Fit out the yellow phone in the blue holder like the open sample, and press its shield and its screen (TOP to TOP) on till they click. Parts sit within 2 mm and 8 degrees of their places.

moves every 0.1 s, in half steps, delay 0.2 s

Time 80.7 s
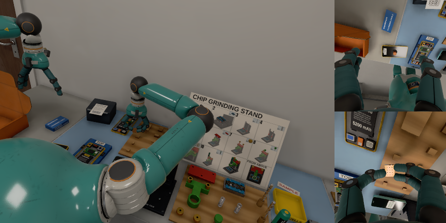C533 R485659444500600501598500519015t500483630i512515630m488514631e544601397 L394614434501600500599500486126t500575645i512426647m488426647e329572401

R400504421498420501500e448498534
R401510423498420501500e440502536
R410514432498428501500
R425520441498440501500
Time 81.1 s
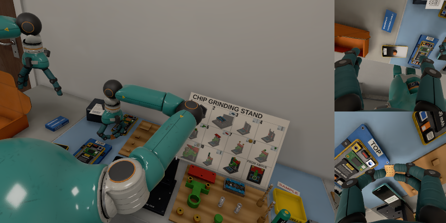C533 R462659426500600501568499573015t500483630i512515630m488514631e535600403 L394614434501600500599500486126t500575645i512426647m488426647e329572401

R447522459500458500500
R467520475500476500500
R485512490498488501500
R496504498
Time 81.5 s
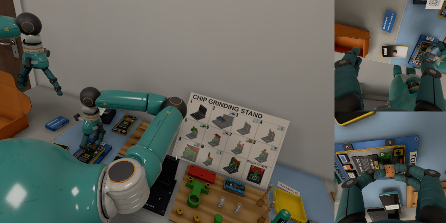C533 R448663415501600501534499594015t500483630i512515630m488514631e522602410 L394614434501600500599500486126t500575645i512426647m488426647e329572401

hold
hold
R501508502
R503514501
R502516499
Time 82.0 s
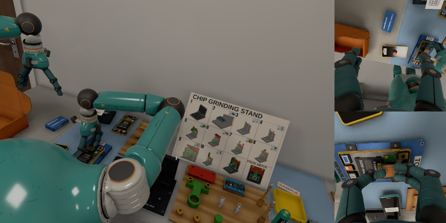C533 R446664414500600500531500595015t500483630i512515630m488514631e520603411 L394614434501600500599500486126t500575645i512426647m488426647e329572401

R500514500
R498510501
R500508500t500505497i500497499m500497499
R500504500t500502499i500499500m500499500
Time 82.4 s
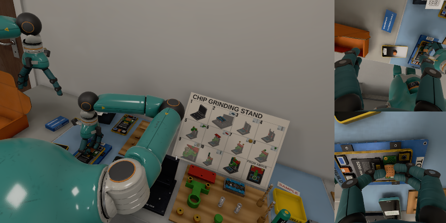C533 R447667414500600500531500595015t500483630i512515630m488514631e521605411 L394614434501600500599500486126t500575645i512426647m488426647e329572401

Rt500499500i500501500m500501500
Rt500497500i500502500m500502500
Ri500503500m500503500
Rm500503500
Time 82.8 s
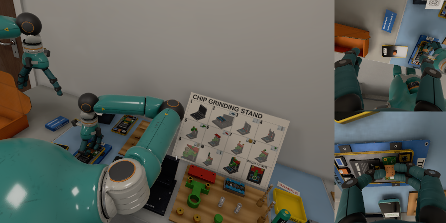C533 R447668415500600500531500595015t500483630i512515631m488515631e520606411 L394614434501600500599500486126t500575645i512426647m488426647e329572401

hold
hold
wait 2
R500496500
R500490500t500506500i500495500m500495500
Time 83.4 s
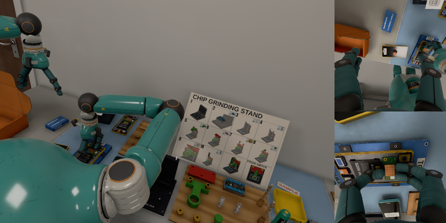C533 R447668415500600500531500595021t500480630i512518631m488518631e520606411 L394614434501600500599500486126t500575645i512426647m488426647e329572401

R500486500
R500488500t500506500i500495500m500495500
R500492500t500504500i500495500m500494500
R500496500502500499500t500503500i500495500m500495500
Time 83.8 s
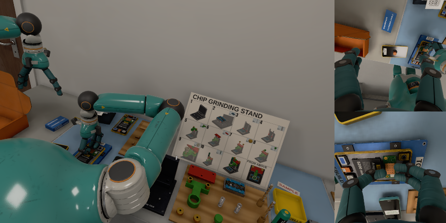C533 R447666414500600500531500595012t500485630i512514631m488514631e520605411 L394614434501600500599500486126t500575645i512426647m488426647e329572401

R500500500t500503500i500495500m500495500
R499506498t500504500i500495500m500494500
R502510499t500504500i500495500m500495500
R502512499t500504500
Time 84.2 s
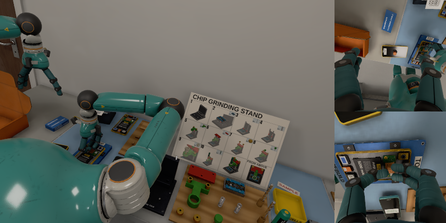C533 R447665414500600501531499595003t500489630i512509631m488509631e520604411 L394614434501600500599500486126t500575645i512426647m488426647e329572401

R500514500t500500499i500499499m500499499
R499516498t500502498i500497498m500497498
R500514500t500505496i500495497m500495497
R500516500t500508495i500493496m500493496
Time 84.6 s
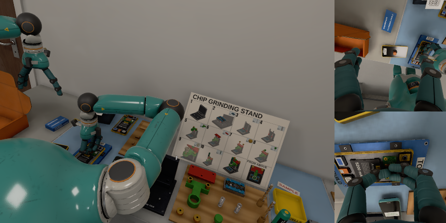C533 R447668414501600501531499595000t500492629i512505630m488505630e520606411 L394614434501600500599500486126t500575645i512426647m488426647e329572401

R499518498
R498518497497500499500i500495498
R501518497m500495499
Rt500505499i500496500
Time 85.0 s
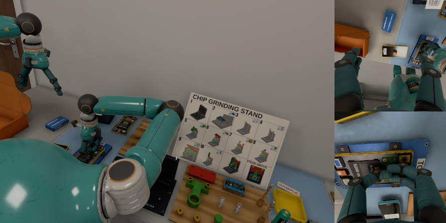C533 R447669415500600501531499595000t500495626i512502627m488502627e520607411 L394614434501600500599500486126t500575645i512426647m488426647e329572401

hold
hold
R498504497
R498494497e496490500
R499482498e499480498
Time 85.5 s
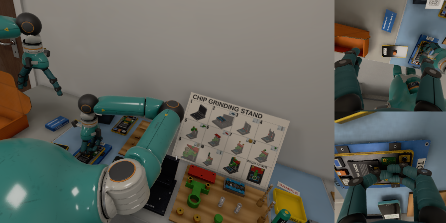C533 R447669415500600501531499595000t500496626i512502627m488502627e520607411 L394614434501600500599500486126t500575645i512426647m488426647e329572401

R502472499t500505497i500495498
R502474499m500496498
R500480500i500496498
R498490501t500505497
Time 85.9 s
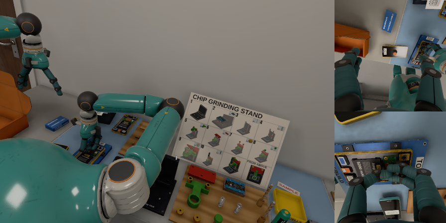C533 R447666414501600500531500595000t500496628i512502629m488502629e520604411 L394614434501600500599499486126t500575645i512426647m488426647e329572401

hold
R500500500
Rt500502499i500499499m500499499
Rt500499501i500501501m500501501
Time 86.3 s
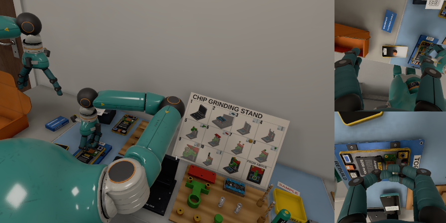C533 R447663414501600500531500595000t500495628i512503630m488503629e520602410 L394614434501600500599500486126t500575645i512426647m488426647e329572401

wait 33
R488498500502510499500 L502500512
R472496500502524499500t500497500i500503500m500503500 L504498528
R451494498502542499500t500489502i500512501m500511501 L506496547
R429492497503558498500t500484501i500517500m500517500 L507494565
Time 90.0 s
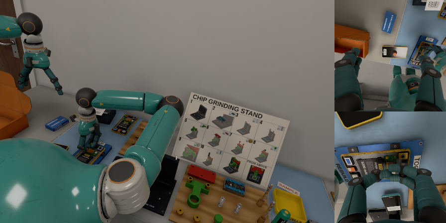C533 R445663414501600501537499593000t500494629i512503630m488503630e519602411 L395614436501600500599500486126t500575645i512426647m488426647e329572401

R411490498503574498500t500486501i500516500m500516500 L509496573
R400488498503586498500i500510500 L510500570
R394488496504590495500t500497499 L506504552e529498518
R396492495504590495500 L503506533
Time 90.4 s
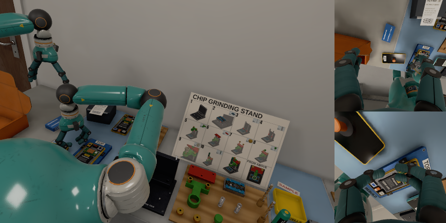C533 R428661414503600502576497565023t500479630i512519630m488519630e503600414 L396613450501600500599499486126t500575645i512426647m488426647e336573407

R406498496502580496500 L502504515
R423502498501568497500
R446508499502548499500
R465512499502530499500
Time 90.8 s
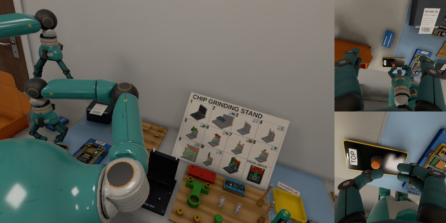C533 R406660413507600500599493507027t500477629i512521631m488522630e478597413 L397614456500600500599500486126t500575645i512426647m488426647e341573410

R484508500500514500500
hold
hold
R501514502
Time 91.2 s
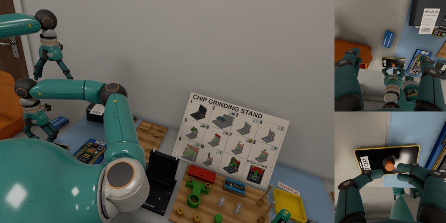C533 R400661413508600499599492487027t500477629i512521631m488522630e469598411 L397614456500600500599500486126t500575645i512426647m488426647e341573410

R499530503e501510502
R499534503
R501530502
R500520500
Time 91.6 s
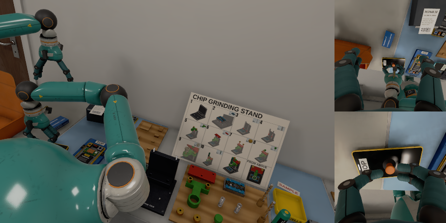C533 R400665414508600499599492487027t500477629i512521631m488522630e469599411 L397614456501600500599500486126t500575645i512426647m488426647e341573410

R499510498
R500504500
hold
Rt500505500i500496500m500496500
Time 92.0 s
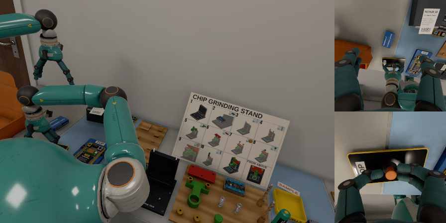C533 R400669414508600499599492488027t500477629i512521631m488522630e469601411 L397614456500600500599500486126t500575645i512426647m488426647e341573410

R500500500t500506500i500495500m500495500
Ri500495500
Rt500503500i500495500m500495500
Rt500502500i500495500m500495500
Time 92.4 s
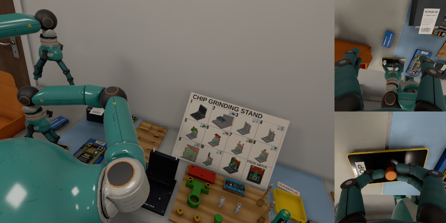C533 R400669414508600499599492488020t500482629i512518631m488518630e469601411 L397614456500600500599500486126t500575645i512426647m488426647e341573410

Rt500502500i500495500m500495500
Rt500503500i500495500m500495500
Rt500503500i500495500m500495500
Rt500499500i500495500m500495500
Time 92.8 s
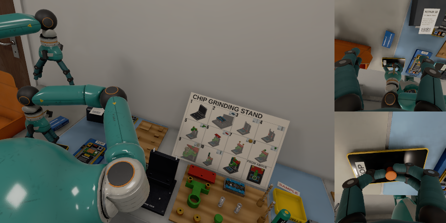C533 R400669414508600499599492488012t500484629i512513631m488513630e469601411 L397614456500600500599500486126t500575645i512426647m488426647e341573410

Ri500495500m500499500
Rt500501499i500499499m500499499
Rt500505498i500499498m500498498
Rt500507497i500498498m500496498
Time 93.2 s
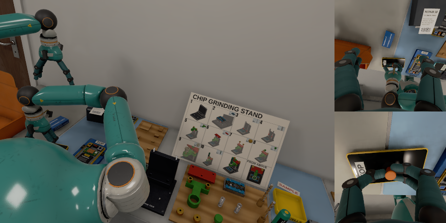C533 R400669414508600499599492488009t500484630i512508631m488510631e469601411 L397614456500600500599500486126t500575645i512426647m488426647e341573410

Rt500505497i500498498m500497498
Rt500505498i500497498m500496498
hold
hold
R500490500i500496498m500495498
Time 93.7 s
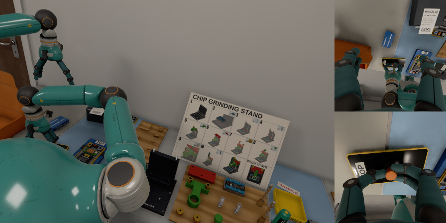C533 R400669414508600499599492488007t500486629i512509630m488510630e469601411 L397614456500600500599500486126t500575645i512426647m488426647e341573410

R500480500501502502500
R504466500501506502500
R512458498500512500500
R528458496499532498500t500506497i500495498m500494497
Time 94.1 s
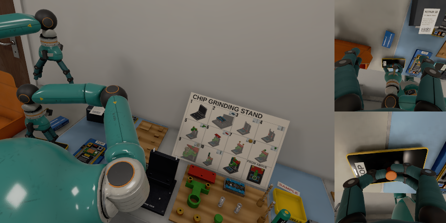C533 R400666414507600499599493486007t500486629i512509630m488510631e469600411 L397614456501600500599500486126t500575645i512426647m488426647e341573410

R544466493499552498500i500494497
R564474491500572500500t500507496m500493496
R576480489500588500500
R584488486499596498500e588470500
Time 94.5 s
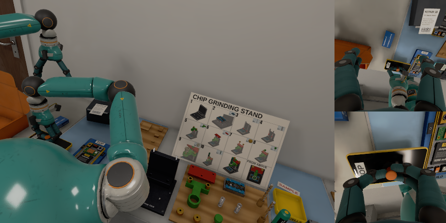C533 R407658412507600497590493458006t500486629i512509631m488510631e475595412 L397614456501600500599499486126t500575645i512426647m488426647e341573410

R584492486499596498500e591470494
R584496486500598500500e594472488
R583502487500596500500
R576508489499586498500
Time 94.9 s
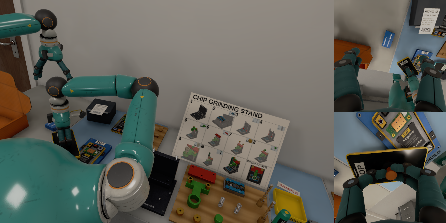C533 R426655409503600493540493409006t500486629i512509631m488510631e495588412 L397614456501600500599499486126t500575645i512426647m488426647e341573410

R566512490497576499500
R546514492498556501500
R529514495500536500500
R514508497499516498500
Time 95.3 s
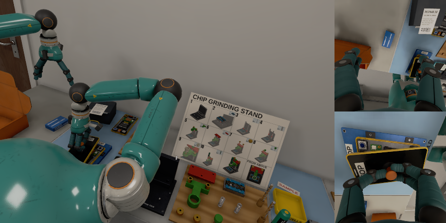C533 R441657407497600493479492402006t500486629i512509631m488510631e514585408 L397614456501600500599499486126t500575645i512426647m488426647e341573410

R504502500499504498500
R500500500
hold
R498502501t500508496i500493496m500492496
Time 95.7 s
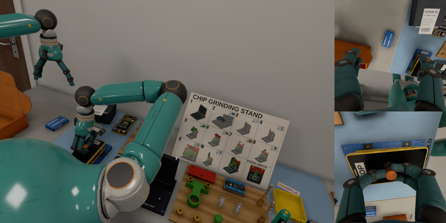C533 R444659406497600493468492405006t500486629i512509631m488510631e518585406 L397614456501600500599500486126t500575645i512426647m488426647e341573410

R498510501498502501500t500510494i500491495m500490494
R497520499t500511494
R498522501498502501500m500489494
R500518500i500491495
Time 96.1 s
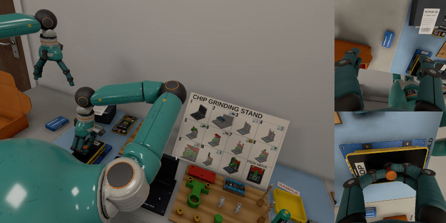C533 R444661406497600492468491406006t500486629i512508631m488510631e518586407 L397614456500600500599500486126t500575645i512426647m488426647e341573410

R500514500
R500510500
R500510500
R500512500
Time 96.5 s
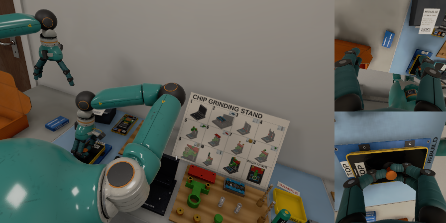C533 R444665406496600491467491406006t500487629i512508631m488510631e518588408 L397614456500600500599500486126t500575645i512426647m488426647e341573410

R500516500
R500520500
R499524498
R499526498
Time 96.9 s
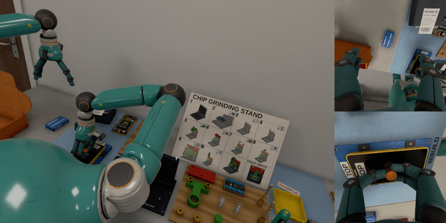C533 R444665406496600492467491406006t500487628i512508630m488511630e518589408 L397614456500600500599500486126t500575645i512426647m488426647e341573410

hold
hold
R498516501
R498512501
R498504501
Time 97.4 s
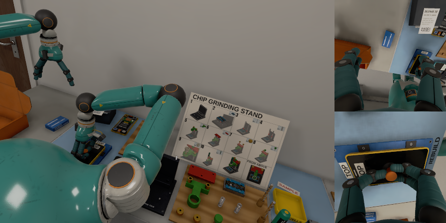C533 R444666406496600492467491406006t500486628i512508629m488511629e518589408 L397614456500600500599500486126t500575645i512426647m488426647e341573410

R498498501
R497498499
hold
hold
R497498499
